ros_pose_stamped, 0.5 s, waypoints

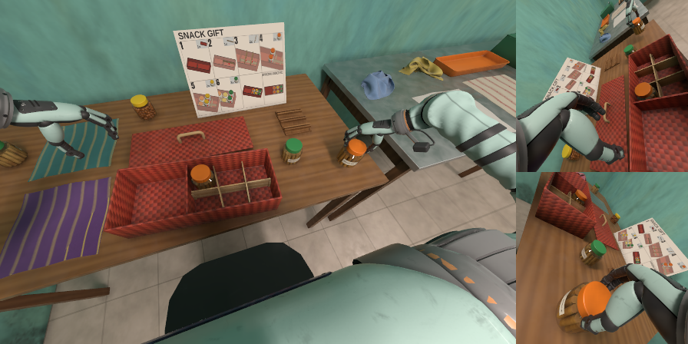R 373 -448 120, 0 0 -100, 71 71 0, 50, tips 12 7 104, 18 71 105, 3 70 105. L 451 219 253, 0 0 -100, -57 82 0, 56, tips 13 -5 104, 18 -74 106, 3 -73 105. Base. Head -17 52. Camera 133 -23 542, 48 -18 -86, -29 -96 4
right_pose: {position: {x: 0.3729, y: -0.4481, z: 0.1204}, orientation: {x: 0.384, y: 0.923, z: 0.000, w: 0.000}}
right_gripper: {position: 0.0504}
right_thumb: {thumb_x: 0.0124, thumb_y: 0.0074, thumb_z: 0.1045}
right_index: {index_x: 0.0182, index_y: 0.0707, index_z: 0.1053}
right_middle: {middle_x: 0.0029, middle_y: 0.0701, middle_z: 0.1050}
left_pose: {position: {x: 0.4505, y: 0.2191, z: 0.2528}, orientation: {x: -0.299, y: 0.954, z: 0.000, w: 0.002}}
left_gripper: {position: 0.0558}
left_thumb: {thumb_x: 0.0127, thumb_y: -0.0052, thumb_z: 0.1043}
left_index: {index_x: 0.0180, index_y: -0.0737, index_z: 0.1055}
left_middle: {middle_x: 0.0033, middle_y: -0.0735, middle_z: 0.1054}
base: {forward: 0.0000, left: 0.0000, turn_left: 0.000}
head: {pan: -0.300, tilt: 0.902}

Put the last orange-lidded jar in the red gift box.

right_pose: {position: {x: 0.3814, y: -0.4301, z: 0.1956}, orientation: {x: 0.383, y: 0.924, z: 0.001, w: -0.001}}
right_gripper: {position: 0.0358}
right_thumb: {thumb_x: 0.0135, thumb_y: 0.0244, thumb_z: 0.1025}
right_index: {index_x: 0.0172, index_y: 0.0597, index_z: 0.1043}
right_middle: {middle_x: 0.0040, middle_y: 0.0642, middle_z: 0.1041}
left_pose: {position: {x: 0.4504, y: 0.2192, z: 0.2528}, orientation: {x: -0.299, y: 0.954, z: -0.001, w: 0.002}}
left_gripper: {position: 0.0560}
left_thumb: {thumb_x: 0.0127, thumb_y: -0.0055, thumb_z: 0.1040}
left_index: {index_x: 0.0180, index_y: -0.0739, index_z: 0.1055}
left_middle: {middle_x: 0.0034, middle_y: -0.0737, middle_z: 0.1054}
base: {forward: 0.0000, left: -0.0001, turn_left: 0.000}
